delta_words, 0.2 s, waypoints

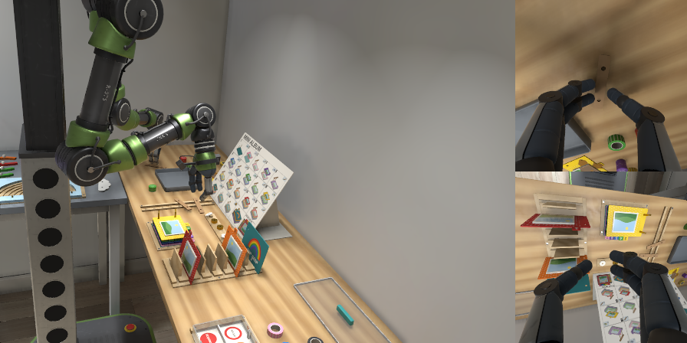R -104 593 1194, -9 97 23, -53 -24 81, 25, tips 0 -22 146, 12 20 147, -12 20 147. L -380 793 1880, 0 100 0, 7 0 100, 17, tips 0 17 145, 12 -17 147, -12 -16 146. Base. Camera 1629, 5 39 92, 99 -12 0

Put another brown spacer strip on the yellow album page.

R right 0 tipaway 0 open 1t500500500i500500500m500500500 L right 1 down 18 tipaway 0 open 1i500499500m500500500 B500500500
